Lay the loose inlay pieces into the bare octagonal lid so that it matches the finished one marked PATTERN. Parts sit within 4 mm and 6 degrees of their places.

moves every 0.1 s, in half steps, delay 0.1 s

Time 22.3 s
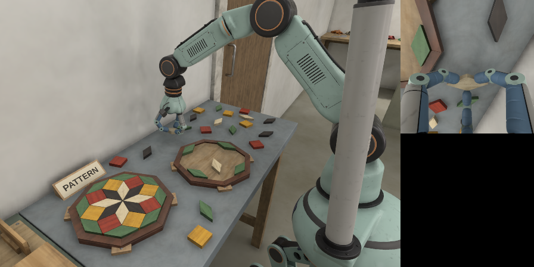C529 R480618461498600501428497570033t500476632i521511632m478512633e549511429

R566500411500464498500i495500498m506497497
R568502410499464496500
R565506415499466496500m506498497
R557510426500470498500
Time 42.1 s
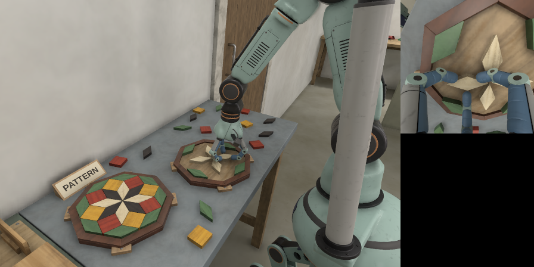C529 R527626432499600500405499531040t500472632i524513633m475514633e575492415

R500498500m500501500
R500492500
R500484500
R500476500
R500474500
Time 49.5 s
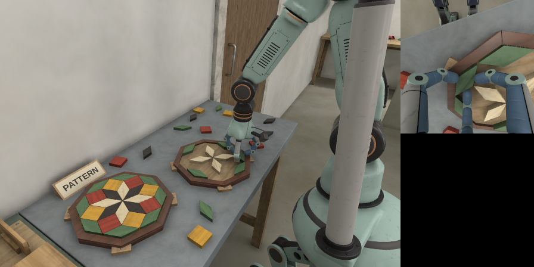C529 R540626436505600502403505477032t500474633i520511632m480512633e579490415

Rt500501500i500499500m500499500
Rt500499500i501501500m499501500
Rt500497500i503502500m497502500
Rt500494500i505503500m495503500
Rt500493501i507504500m493504500
Rt500496500
Rt500499500
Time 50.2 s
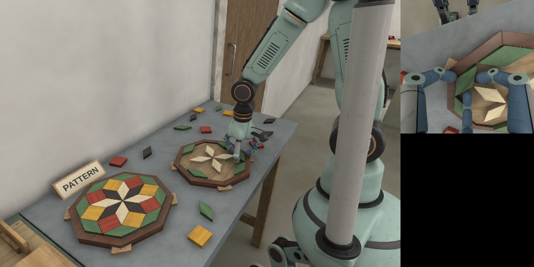C529 R540626436505600502403505477043t500469633i524514632m476514633e579490415

R500498500
R500492500
R500484502
R500476515
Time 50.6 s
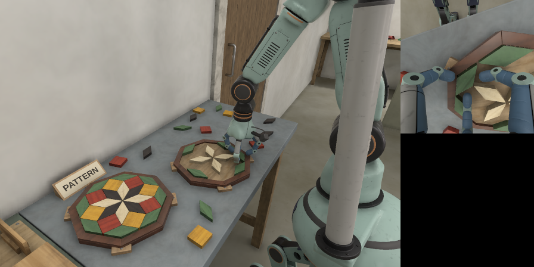C529 R540626436505600502403505477049t500468633i528516633m472516633e580490415

R496470534502504500500
R491474570500510500500
R487482604500514502500
R488490623500518502500
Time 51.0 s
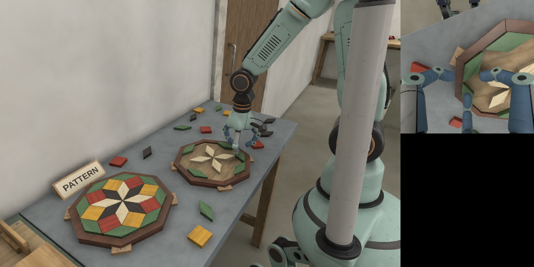C529 R539620444505600502402505481049t500468633i528516633m472516633e582490415

R487492629500518502500
R488496631502518501500
R486500632502518501500
R486502632502518501500
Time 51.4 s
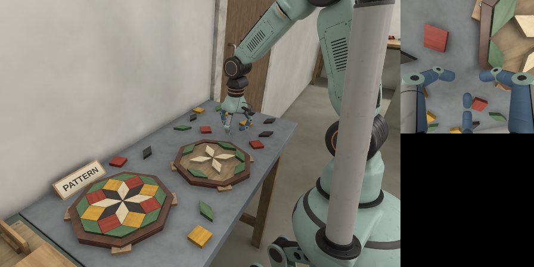C529 R536618471503600501400503494049t500468633i528516633m472516633e576494425

R486500630500518502500
R486500630500518502500
R486500630502518501500
R487502629502518501500
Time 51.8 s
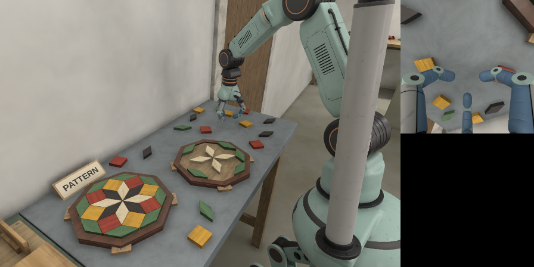C529 R532618499502600500400502507049t500468633i528516633m472516633e570504441

R487502629502518501500
R486508630501518504500
R484516624501518504500
R487526611502516501500
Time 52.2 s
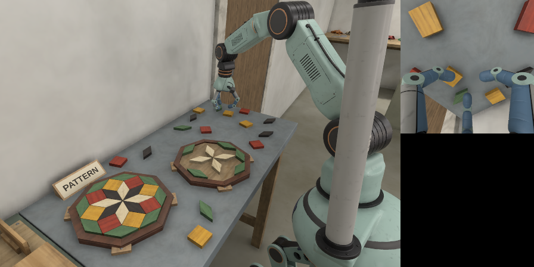C529 R529619527501600499402501521049t500468633i528516633m472516633e567520458

R490530589502512501500
R492530558502508501500
R495526530
R499514511
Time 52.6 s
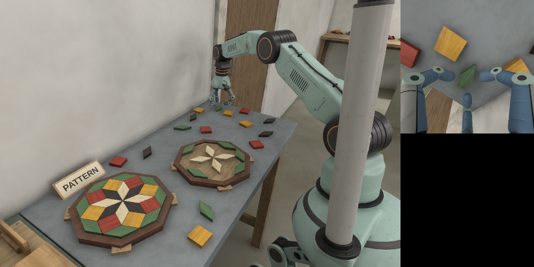C529 R527625546500600499405500530049t500468633i528516633m472516633e564540471

R500506502
R500502498500502500500
hold
R498500500
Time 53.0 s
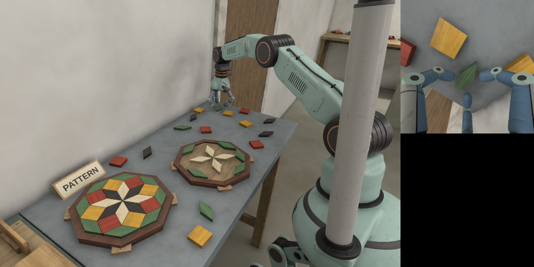C529 R527627548500600500405500531049t500468633i528516633m472516633e564543472

hold
hold
hold
R500508500t500505500i496497500m504497500
R499514502
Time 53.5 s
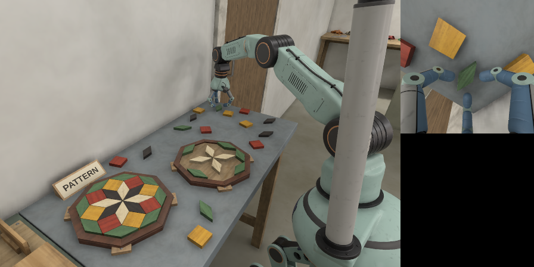C529 R527627548500600500405500531049t500468633i528516633m472516633e564543472

R499514502i496498500m504497500
R500512500t500507500i496498500m505497500
Ri496498500m505498500
R500502500i496498500m505498500
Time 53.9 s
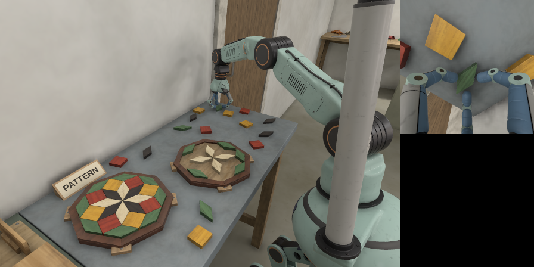C529 R527629548500600500405500531038t500473633i523513632m477513633e564544473

Rt500499500i499500500m501499500
Rt500501498i497498498m503497497
Rt500502498i496497497m504496497
hold
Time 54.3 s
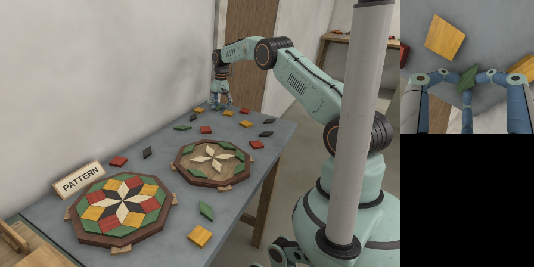C529 R526630548500600500405500531033t500475633i521513632m479513633e564544473

Rt500504498
hold
Ri498497499
hold
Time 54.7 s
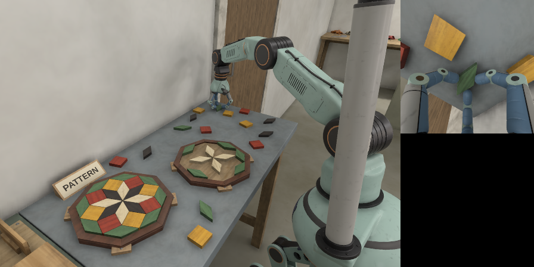C529 R527630548500600500405500531033t500475633i520513632m480513633e564544473

R500498500
R500484500
R500470498
R500460485500504500500m503495498
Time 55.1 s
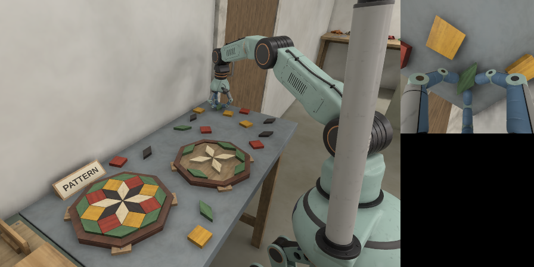C529 R526627548500600500405500531032t500475633i520512632m480513633e564544473

R499458465500508500500
R496466429500516500500
R494476396500522500500
R496484377498526500500
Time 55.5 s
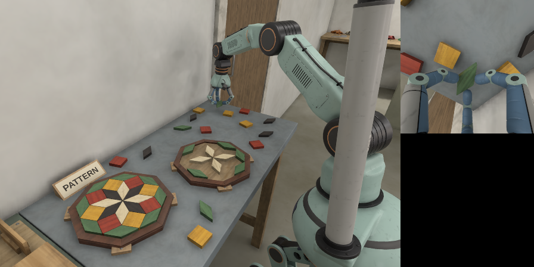C529 R526620537500600500408500539032t500475633i520512632m480512633e565531466

R497490373498526499500
R496496371498528499500i499497500
R494498370498528499500
R494500371498528500500
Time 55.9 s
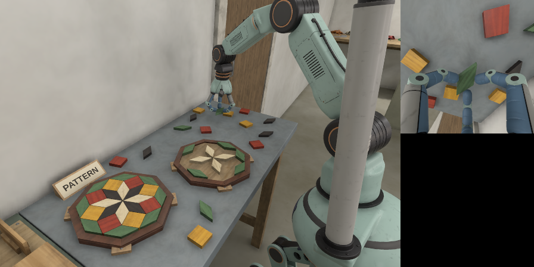C529 R525618509500600501418500557032t500475633i520512632m480512633e567512449

R496500369498528500500
R496500369498528499500
R494500370498528499500
R494502370496528499500
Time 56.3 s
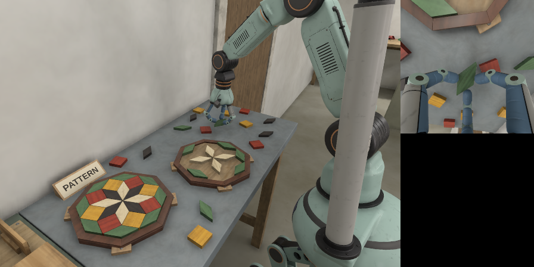C529 R525618481501600501432500573032t500475633i520512633m480512633e570500434

R496502369496526501500
R494500371498526500500
R494500370498528499500
R494500370498528499500i500496499m502495498
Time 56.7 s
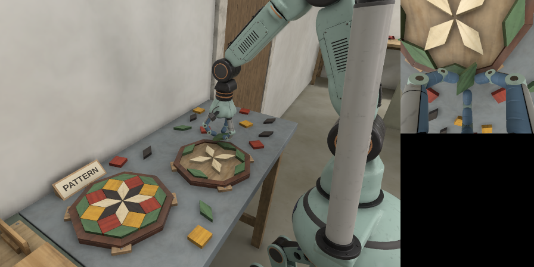C529 R524618452501600500448500585032t500475633i520512633m480512633e574494421

R494500371498528500500
R494502370496528501500
R493506374496526501500
R495512390498524499500
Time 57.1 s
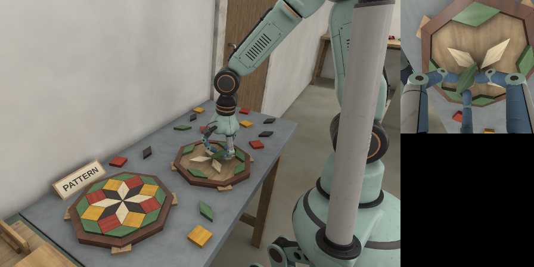C529 R523618424501600500467500594033t500474633i521511633m480512633e578490413

R495514408498520499500
R495514439496512499500
R496512470496506501500
R498506490
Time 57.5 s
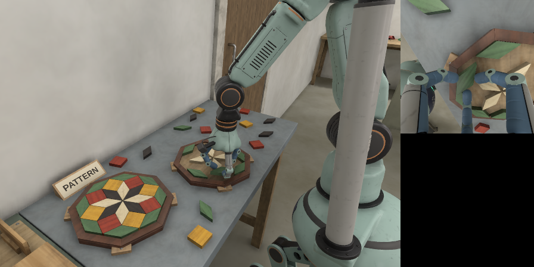C529 R523621407501600499479501598033t500474633i521511633m480512633e576490409

hold
hold
hold
hold
R499504502
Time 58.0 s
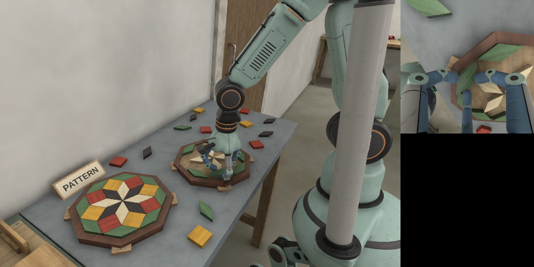C529 R522621407501600499479502598033t500474633i521511633m480512633e576490409

R499508502500498500500
R500510502
R500510502
R500514500
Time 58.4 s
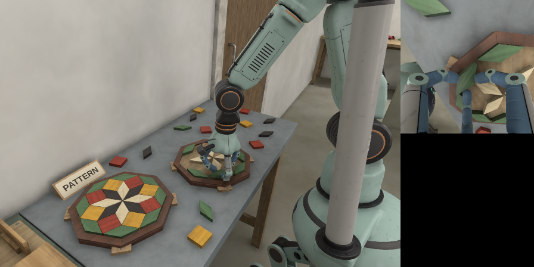C529 R522623407501600499479502598033t500474633i521511633m480512633e574491409

R500516498
R500512498
R500506500
hold
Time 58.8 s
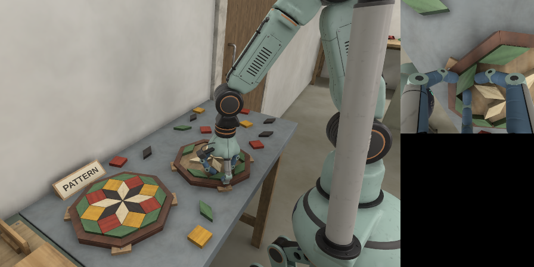C529 R522626407501600499479502598033t500474633i521511633m480512633e572492410

Ri498497498m502496498
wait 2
Rt500503499i499498499m501498499
Rt500500501i500500501m501500500
Rt500498500i502501500m498501500
Rt500495500i504502500m496502500
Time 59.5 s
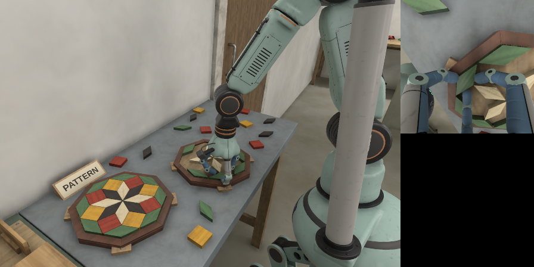C529 R522626407501600499479502598033t500474633i521511633m480512633e572492410

Rt500492501i507504500m493504500
Rt500495500i506504500
hold
Rt500500499
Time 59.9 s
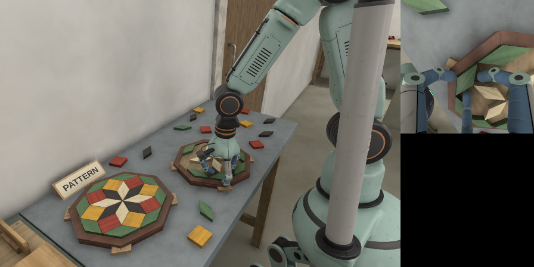C529 R522626407501600499479502598047t500467634i527515633m474515633e572492410

R500496500
R500488500
R498480492500496500500
R496474483500488500500
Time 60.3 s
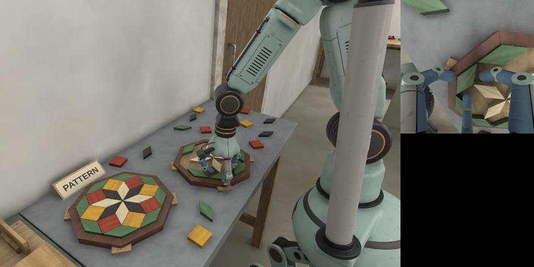C529 R522625407501600499479502598049t500467633i528516633m473516633e573492409

R486474460500472500500
R474480432500454500500
R468490413500440502500
R465502404500434502500
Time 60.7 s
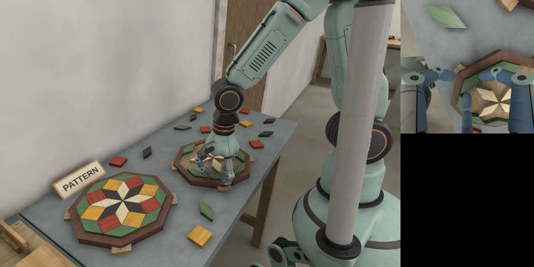C529 R519620399501600499459501591049t500467633i528516633m473516633e574491407

R469516409500438502500
R472526423500446500500
R479530443500460500500
R488528468498476500500
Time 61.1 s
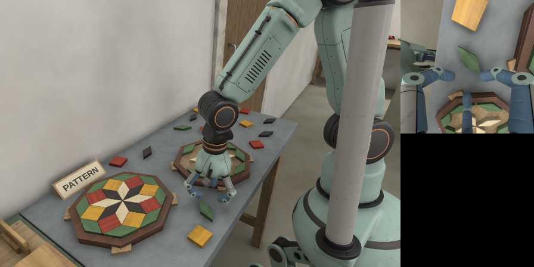C529 R512623378501600501421500561049t500467633i528516633m473516633e563495399

R494520485499490502500
R499510496
R500502500498500500500
hold
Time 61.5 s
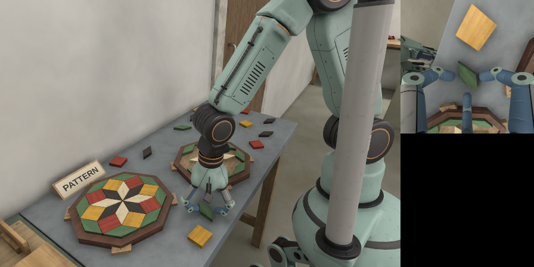C529 R511627375500600501416499555049t500467633i528516633m473516633e560496398

R500500500
hold
hold
R500508500t500505500i495498500m505498500
R500514500
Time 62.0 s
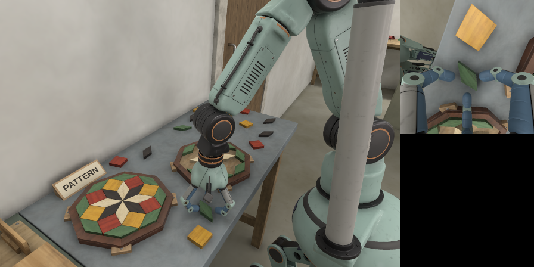C529 R511627375500600500416500555048t500468633i528516633m473516633e560496398

R500514500i495497500m505497500
R500510500t500505500i495497500m504497500
R500506500t500506500i495497500m504497500
Ri495497500m504497500
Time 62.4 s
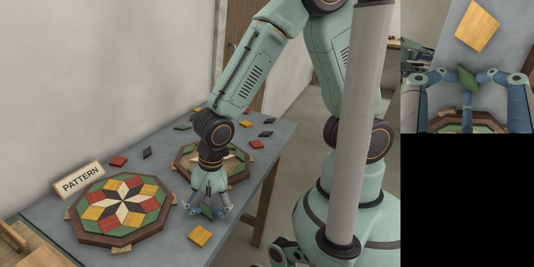C529 R511629375500600500416500555034t500475633i522513633m479512633e558497398

Rt500499499i499499499m501500499
Rt500501498i496497497m504499497
Rt500502497i494497496m505498496
Ri495497497m505498497
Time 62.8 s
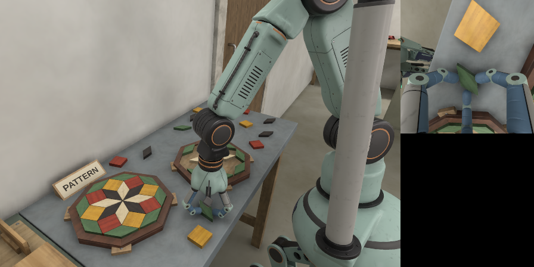C529 R511629375500600500416500555033t500475632i521512632m479511633e558497398

hold
Ri495497498m505499498
Rm505500499
hold
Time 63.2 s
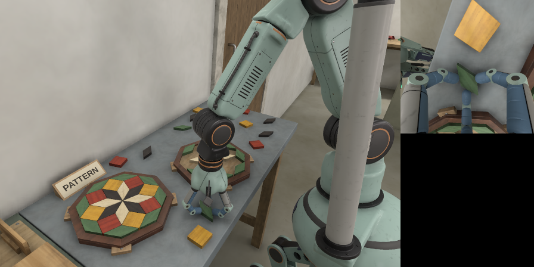C529 R511629376500600500416500555033t500475632i521512632m479510632e558497398

R500498500
R500486500
R499472502
R495462512
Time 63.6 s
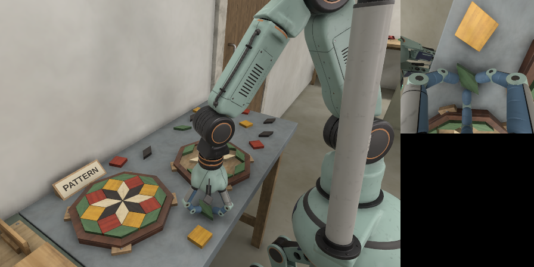C529 R511627376500600500416500555033t500475632i522512633m480511632e559497398

R491460529500502500500
R479468563502508500500
R466478593502514500500
R460486611500516500500
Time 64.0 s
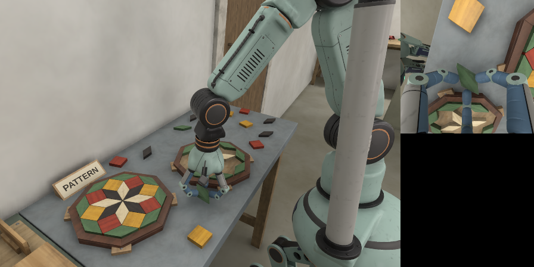C529 R507620385500600500419500558033t500475632i522512633m480511632e565494401

R461492615500514500500
R459500616502514501500
R460506611502516501500
R465510600502514500500t500502500i494496496m504500498
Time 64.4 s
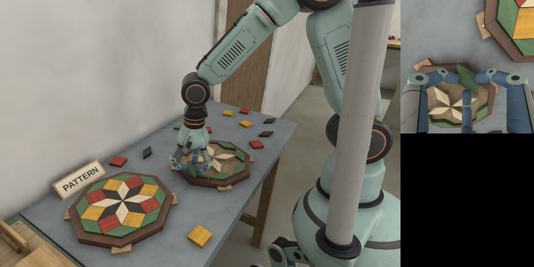C529 R497619412499600499427500568033t500475632i522512633m480511632e561497411

R473514581502510500500
R483514554502506501500
R490510527502504501500
R496506509
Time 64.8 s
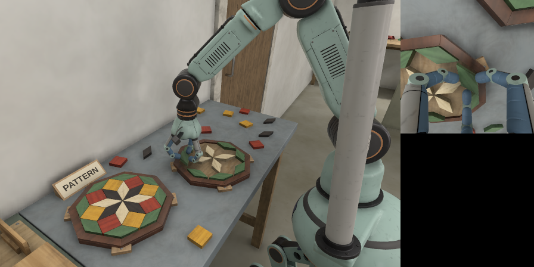C529 R493621425499600500431500572033t500475632i522512633m480511632e557500415

hold
hold
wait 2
R500504500500502502500
R500508500499506502500
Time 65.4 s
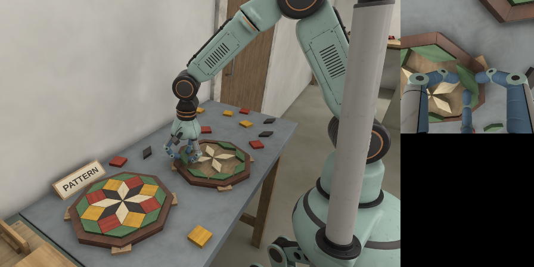C529 R493622425499600500431499572033t500475632i522512633m480511632e557500415

R502508500
R502510500
R500514500
R498516500
